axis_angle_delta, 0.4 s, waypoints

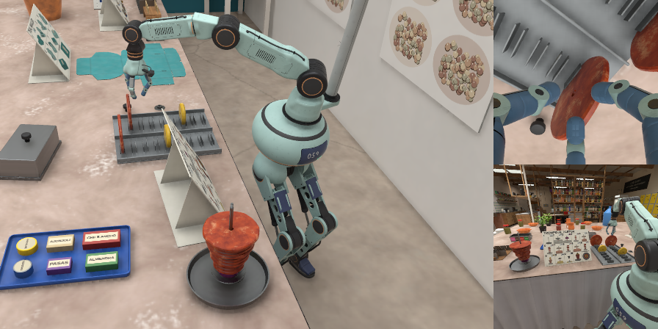R -453 -549 181, -1 -3 -100, -25 -97 3, 33, tips 0 -25 147, 21 13 146, -21 12 146. Base. Camera 1196 -1258 1060, -65 51 -56, 58 81 6

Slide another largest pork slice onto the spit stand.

position: -5.3 -2.3 -0.5; rotation: -0.79 0.28 -0.54 9.4; gripper: 3.3; thumb: 0.0 -0.1 0.0; index: 0.0 0.0 0.0; middle: 0.0 0.0 0.0
base: 0.0 0.0 0.0
